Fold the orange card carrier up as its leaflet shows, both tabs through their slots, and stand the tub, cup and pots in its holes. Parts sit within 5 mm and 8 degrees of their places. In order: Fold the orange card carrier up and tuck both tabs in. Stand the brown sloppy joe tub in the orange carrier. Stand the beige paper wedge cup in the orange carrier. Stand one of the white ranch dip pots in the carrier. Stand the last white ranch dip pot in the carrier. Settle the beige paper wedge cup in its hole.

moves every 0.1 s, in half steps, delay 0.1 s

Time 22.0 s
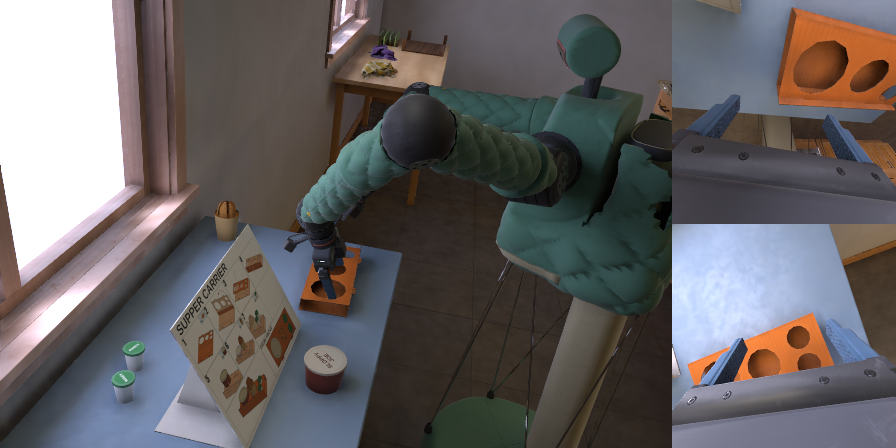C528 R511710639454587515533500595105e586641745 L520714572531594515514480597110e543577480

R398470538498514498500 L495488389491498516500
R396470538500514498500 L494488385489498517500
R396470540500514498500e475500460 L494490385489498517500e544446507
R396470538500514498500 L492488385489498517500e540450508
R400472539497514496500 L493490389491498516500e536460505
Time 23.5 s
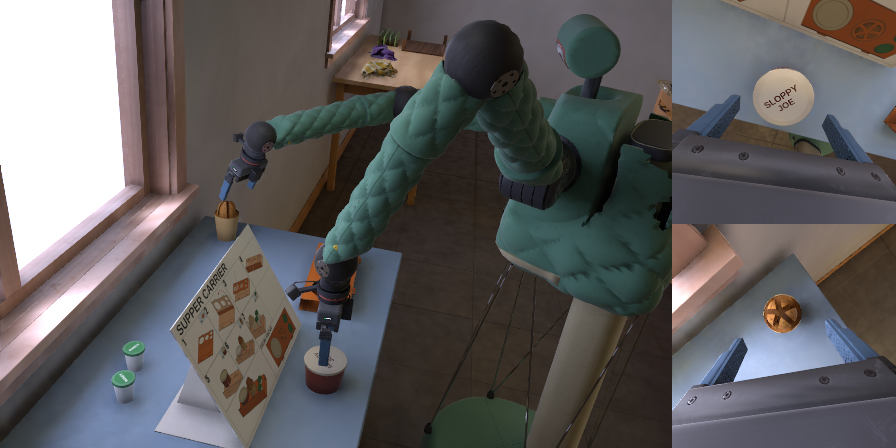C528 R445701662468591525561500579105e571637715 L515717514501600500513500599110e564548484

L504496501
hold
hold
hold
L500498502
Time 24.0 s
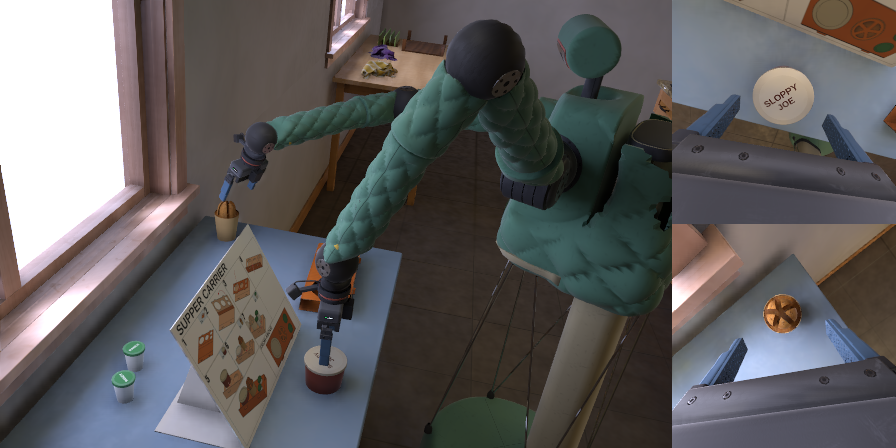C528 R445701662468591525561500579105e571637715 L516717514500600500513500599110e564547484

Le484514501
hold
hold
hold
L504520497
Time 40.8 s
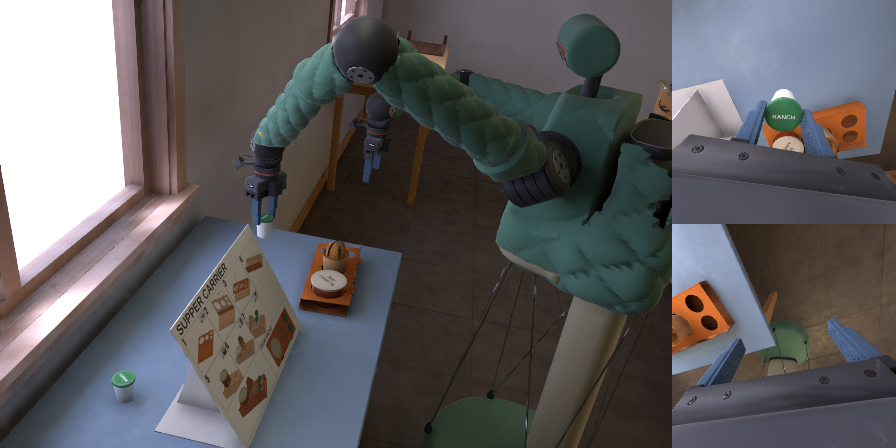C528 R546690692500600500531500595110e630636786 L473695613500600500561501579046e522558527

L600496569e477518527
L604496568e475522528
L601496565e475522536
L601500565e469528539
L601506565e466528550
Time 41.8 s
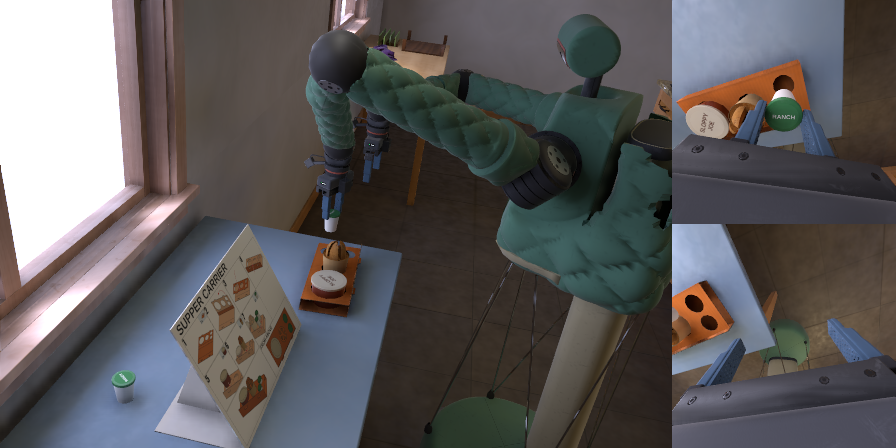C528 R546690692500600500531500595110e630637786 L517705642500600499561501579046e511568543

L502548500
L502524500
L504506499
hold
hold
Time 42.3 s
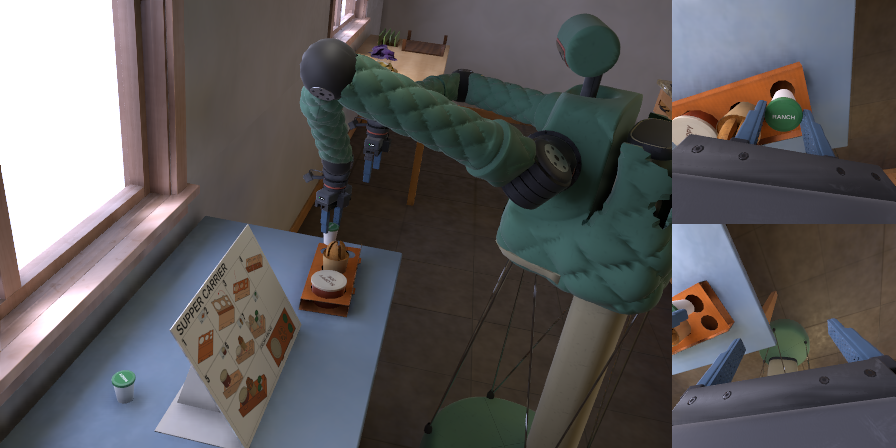C528 R546690691500600500531500595110e630636786 L517714642500600500561500579046e507574549

L500514498
L500534498
L500550498
L502550500
L502546500
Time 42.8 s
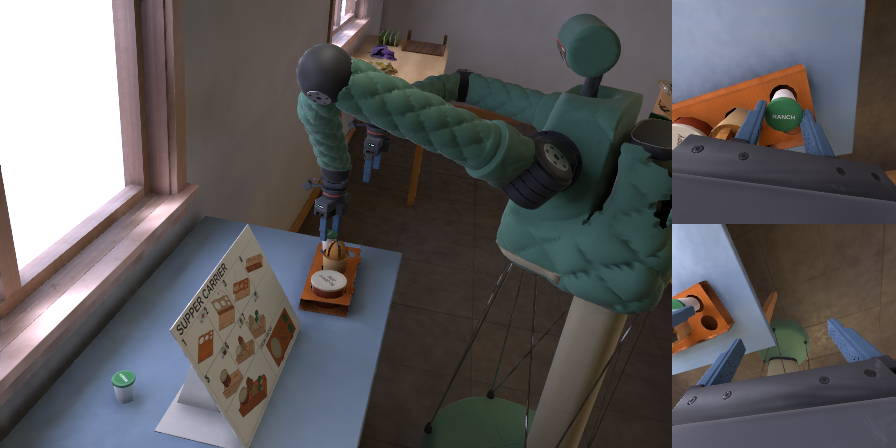C528 R546690691500600500531500595110e630636786 L516722642500600500561500579046e505577552

L502538500
L504528499
L504520499500500500511
hold
hold
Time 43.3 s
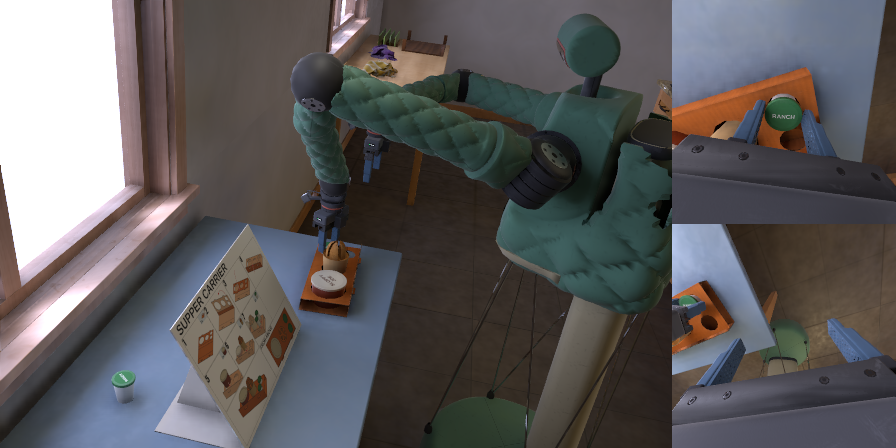C528 R546690691500600500531500595110e630636786 L516731642500600500561500579057e502582557

hold
hold
L502488500
L502478500
L504466501
L504454501500500502523
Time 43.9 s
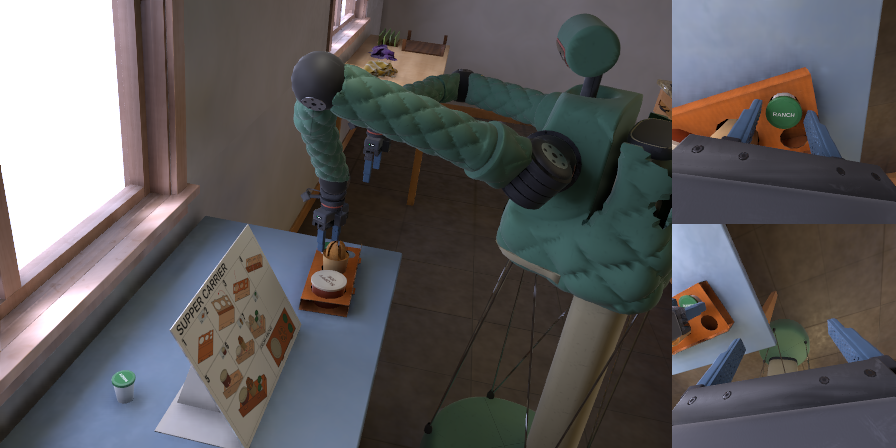C528 R546690691500600500531500595110e630636786 L516728642500600500561500579057e503581556

L504430499
L502408500500500500500
L502392502e525460456
L502384500e529460451
L492382491e531464444
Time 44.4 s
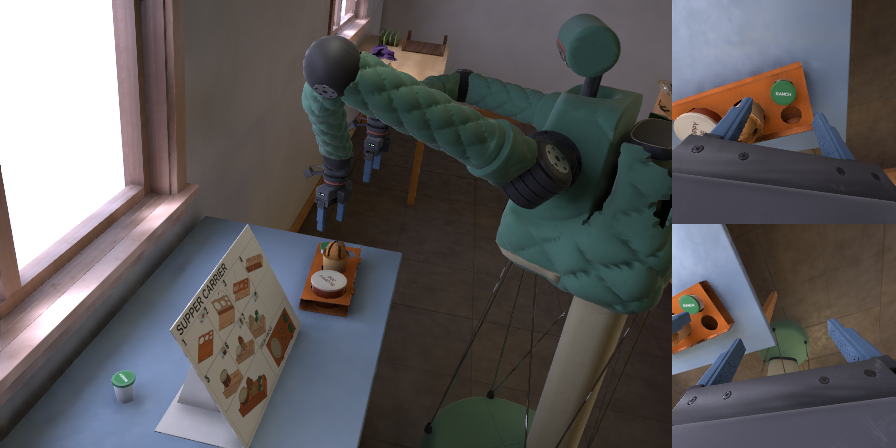C528 R546690691500600500531500595110e630636786 L516707642500600500562500579080e508572547

L476392483e531474442
L450412468e525494433
L429438454498502500500
L412464443
L405482438
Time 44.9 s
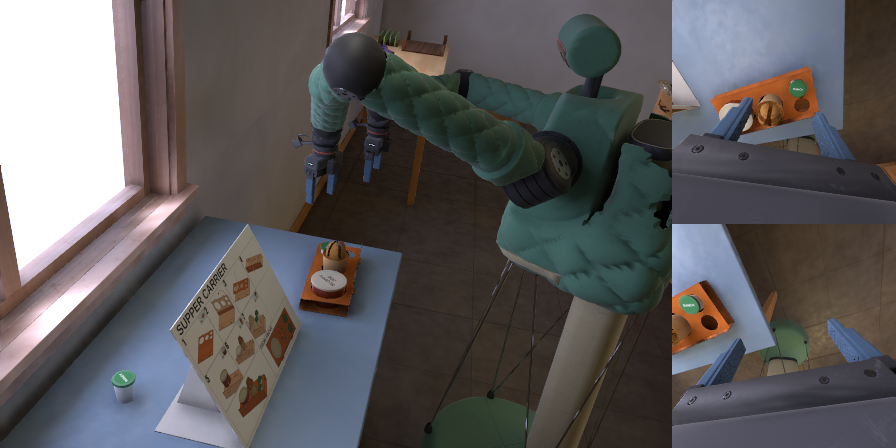C528 R546690691500600500531500595110e630637786 L504685634500600500562500578080e517566527

L405492436
L407496436
L407498436
L406496434
L410496429
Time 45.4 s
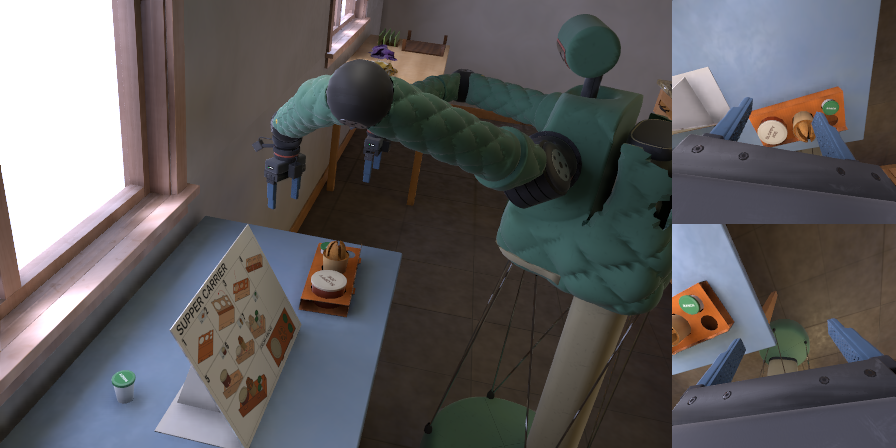C528 R546690691500600500531500595110e630637786 L479685618500600500562500578080e520574511

L415496426e499542467
L419496417e503542465
L429496413
L438496407500502502500
L445496401
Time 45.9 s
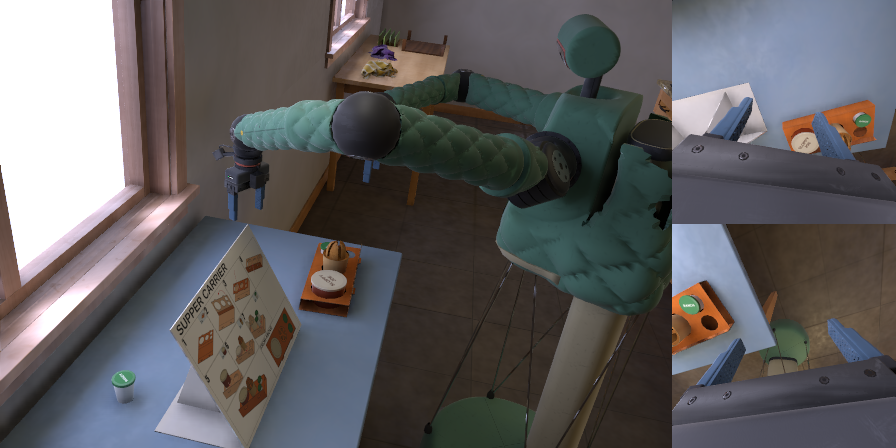C528 R546690691500600500531500595110e630637786 L458685597500600500562500578080e524583498

L450496396
L454494395498500500500
L455496391
L457496393
L459496392
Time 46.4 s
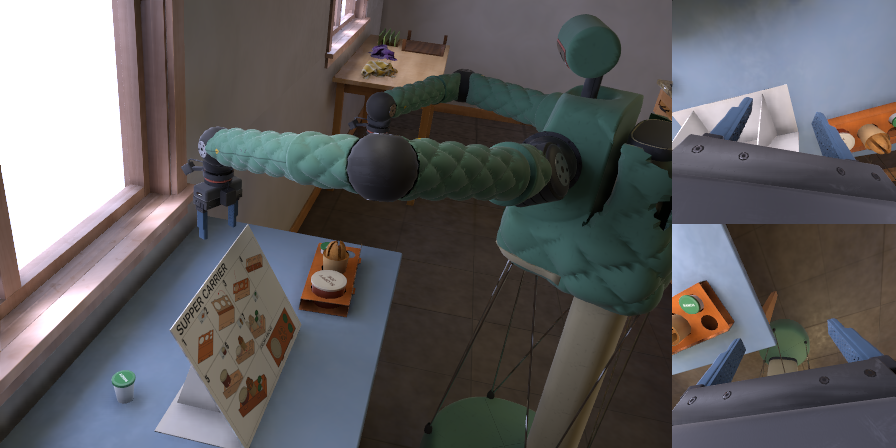C528 R546690691500600500531500595110e630637787 L445684570500600501563500578080e531595484

L459494394
L459494392
L457494391
L458494388
L458494388e503522493
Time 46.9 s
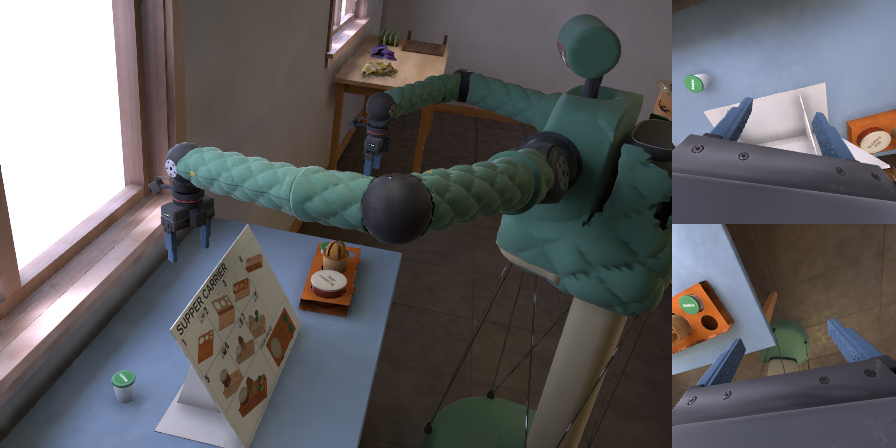C528 R546690691500600500531500595110e630637787 L433685543500600501563499577080e537608473

L459492390
L461494390498502500500
L461494390
L461494392
L461500394
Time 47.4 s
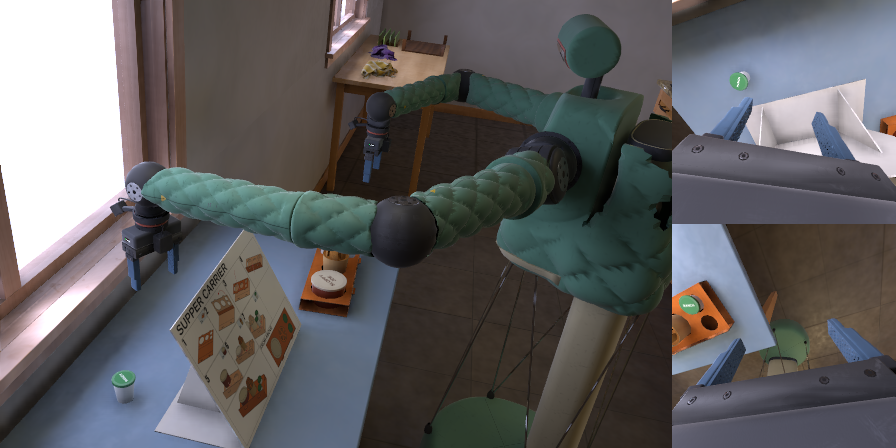C528 R546690691500600500531500595110e630637787 L421685515501600501564499577080e540617469

L462510396
L466536407
L474560426
L487586456
L496598480
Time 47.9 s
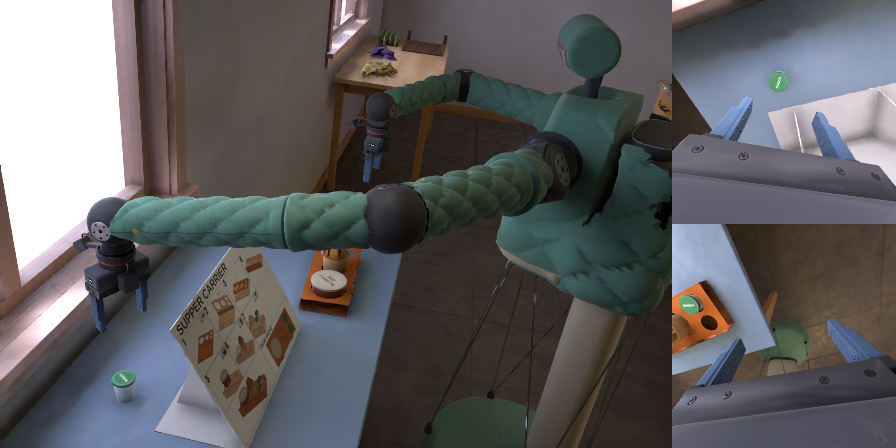C528 R546690691500600500531500595110e630637787 L412695492501600500564499577080e536613473

L504594497
L504578501
L506560501
L508540500500502502500
L506520501
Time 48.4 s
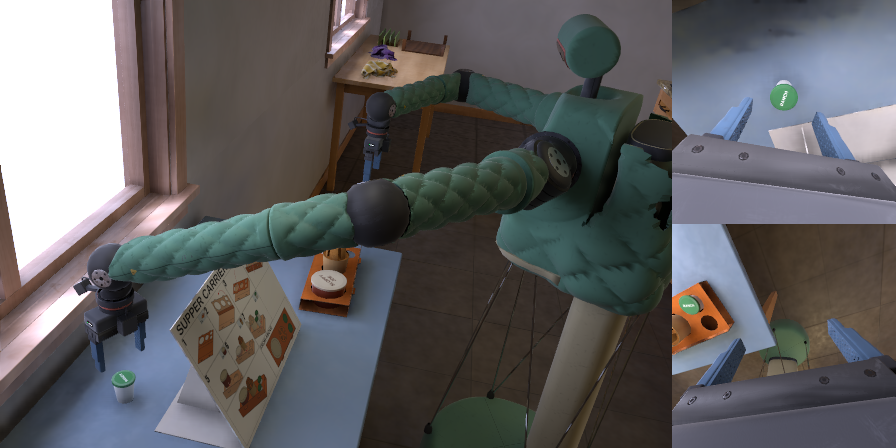C528 R546690691500600500531500595110e630637787 L411717491501600500564500577080e530614480

hold
hold
hold
L508510498500498500493
L509528496
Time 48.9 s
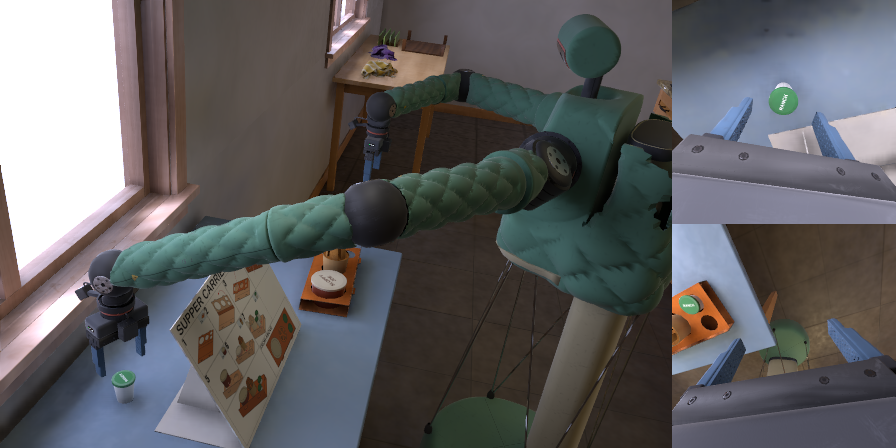C528 R546690691500600500531500595110e630637787 L411720492500600500565500576080e529615480

L509540496
L508538498
L508530500
L506518501e467502538
L506508499500500500493
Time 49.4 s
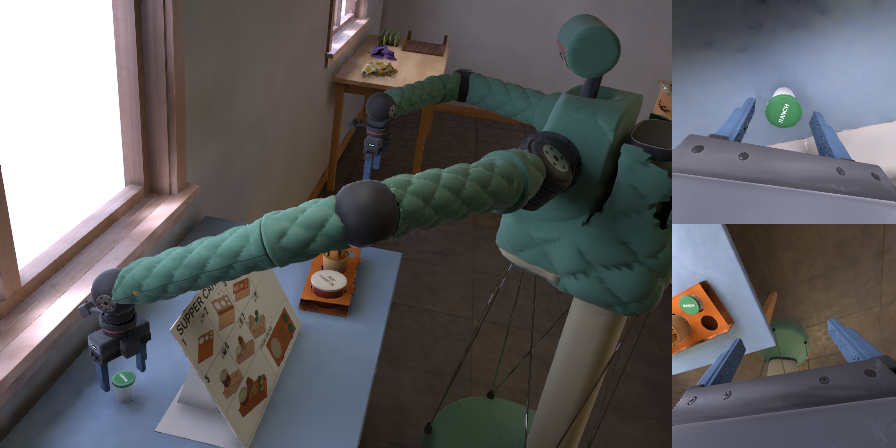C528 R546690691500600500531500595110e630637787 L411730491500600500564500577073e526617483

hold
hold
L506492499
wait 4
L508490498
L508488498
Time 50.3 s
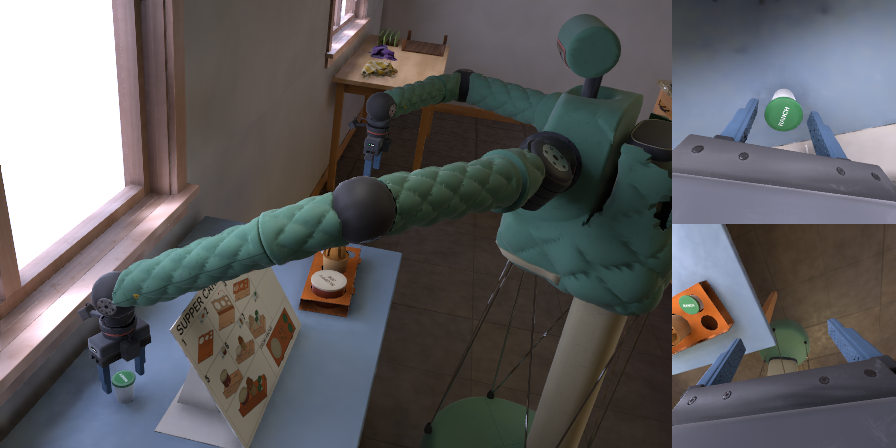C528 R546690691500600500531500595110e630637787 L411731491500600500564500577066e525616485

hold
hold
hold
L504492501500500500493
hold
hold
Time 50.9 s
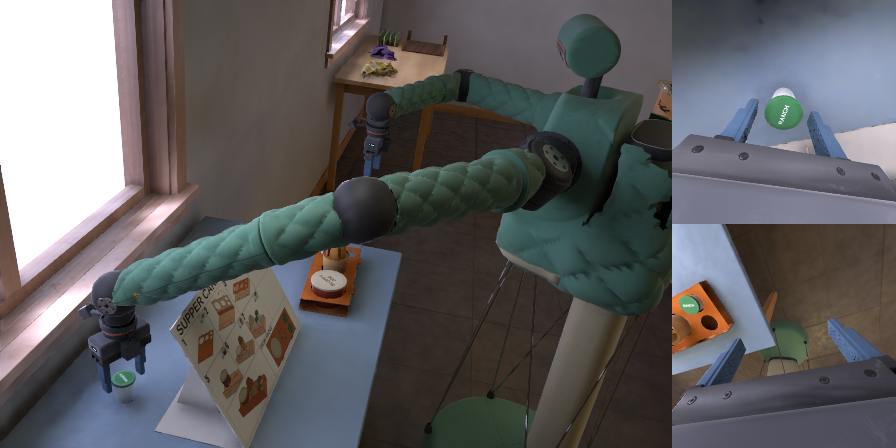C528 R546690691500600500531500595110e630637787 L411731491500600500564499577060e525616485

L506494499498500502493
hold
L508492498500500500493
hold
L506492501500500500493
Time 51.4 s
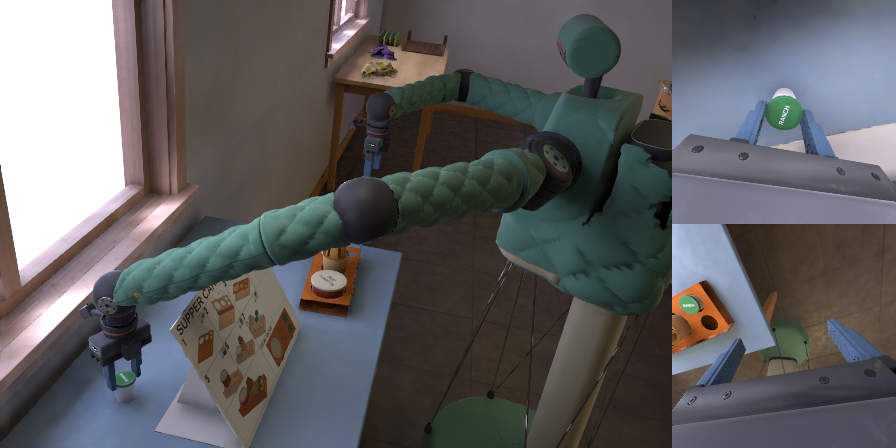C528 R546690691500600500531500595110e630637787 L412731491500600500564500577047e525616484

hold
hold
L506480499
L506454499
L506422499
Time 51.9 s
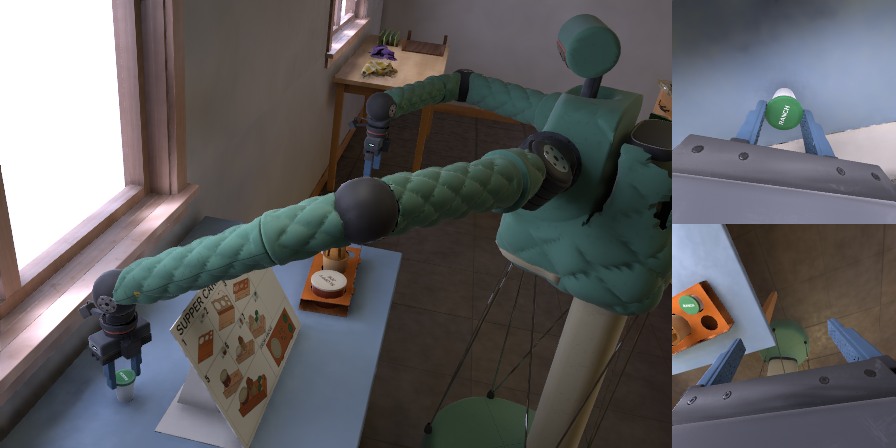C528 R546690691500600500531500595110e630637787 L412729491500600500564500577046e526616484

L506398501e514488487
L508384498e515490485
L508378498e514486489
L511380506e510494490
L517382525
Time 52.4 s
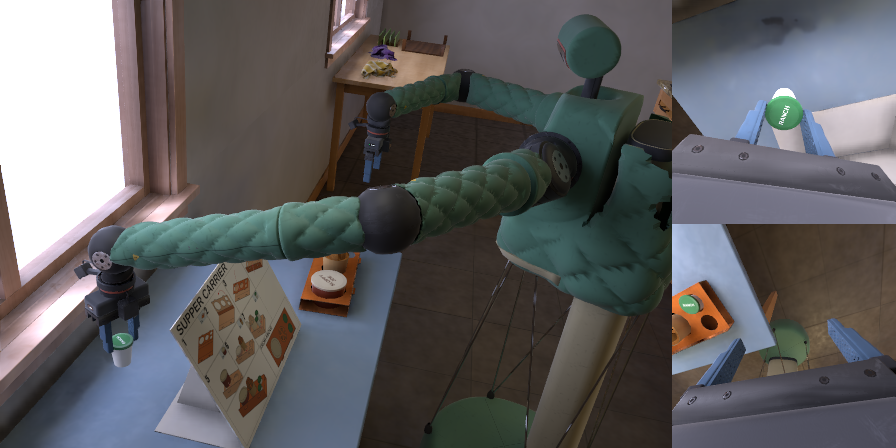C528 R546690691500600500531500595110e631637787 L412703491499600500564500577046e534615475

L530402547
L540424573
L548452594
L552476603
L553488607
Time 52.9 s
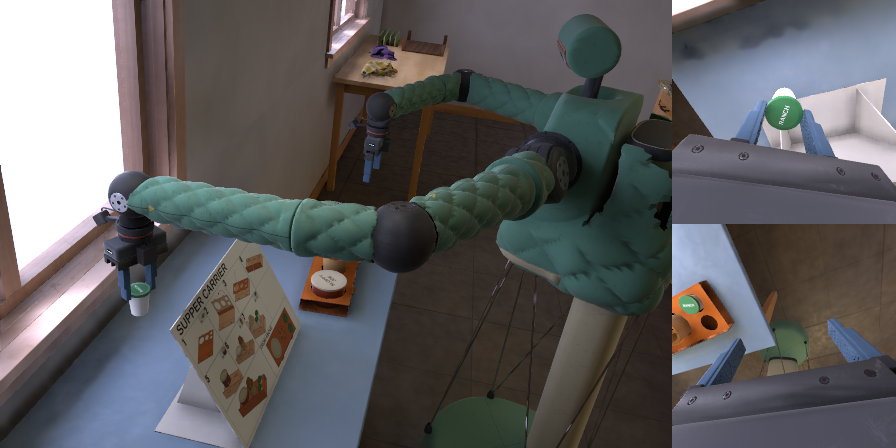C528 R546690691500600500531500595110e631637787 L419684508499600499564501577046e540619469

L554494609502498500500
L553496607
L554498609
L554496609
L554498611
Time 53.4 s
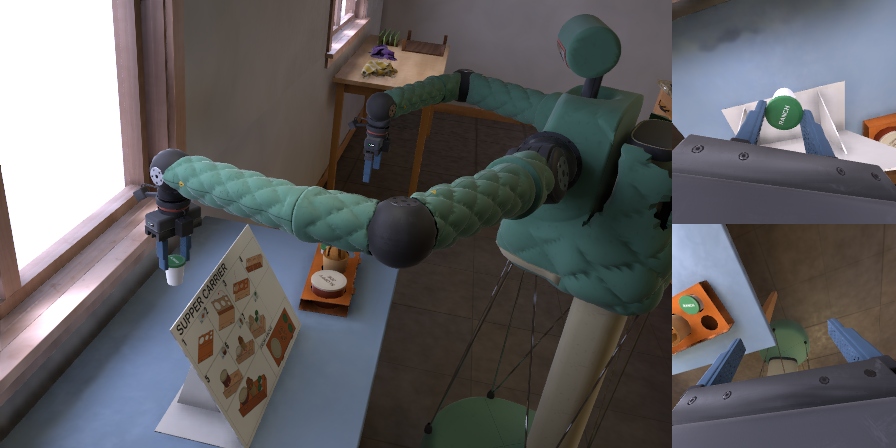C528 R546690691500600500531500595110e630637787 L430684536499600500563501577046e540617469

L552496610e465432546
L552498610e460432553
L552496610e459432558
L552496610e456434564
L552498610
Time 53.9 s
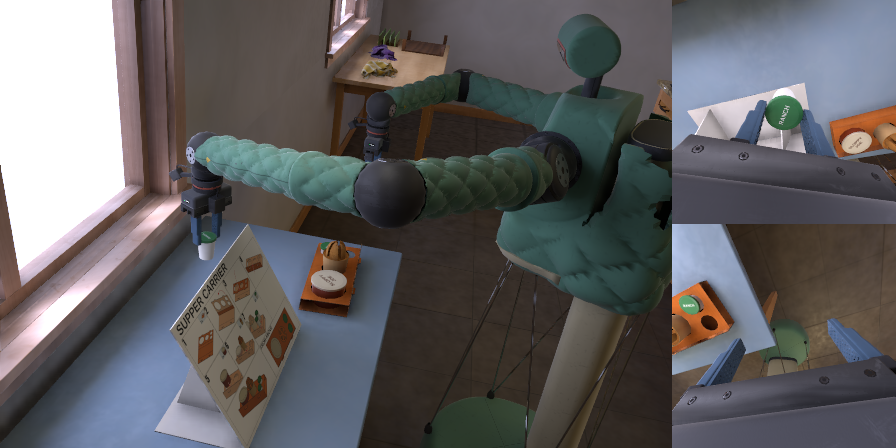C528 R546690691500600500531500595110e630637787 L443684564499600499563501577046e534604477

L549498608502498500500
L552496610
L556496609
L563496603
L571496595
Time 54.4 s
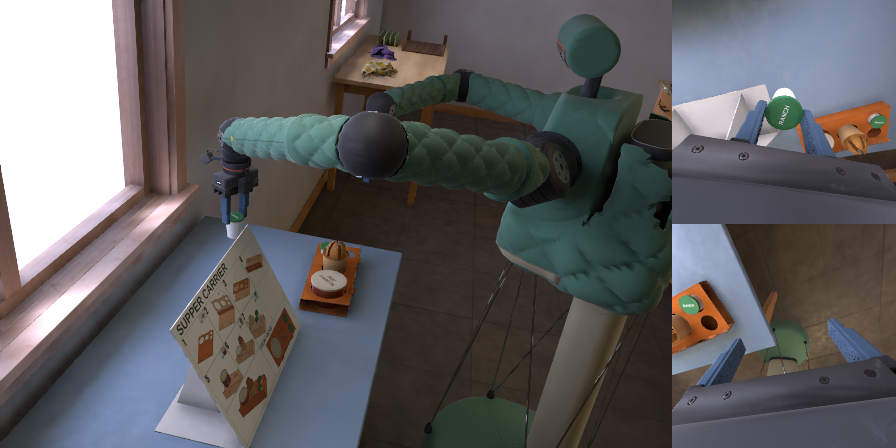C528 R546690692500600500531500595110e630637787 L455684592500600500563501578046e526589491

L580496589
L591498581e474470561
L597496572e478474552
L605496564e483474546
L608496559e485472546
